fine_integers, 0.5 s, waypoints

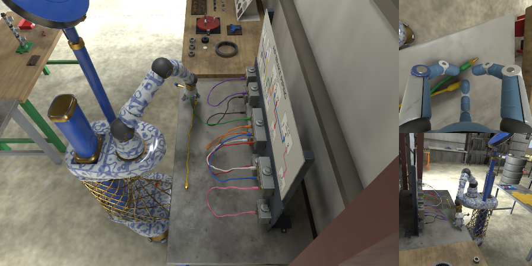R 335 482 35, -10 37 -92, 73 66 19, 27, tips 0 -21 133, 19 11 132, -19 11 132. Base. Camera 475 -745 1305, -4 59 -81, 100 3 -3
33529,48175,3530,-11103,-26359,-4537,2690,0,-2111,13271,1858,1103,13240,-1889,1055,13230,0,0,0

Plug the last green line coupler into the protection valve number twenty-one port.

34158,48388,3598,-11425,-26269,-4600,2694,0,-2105,13274,1861,1140,13319,-1939,1121,13234,21,2,-2
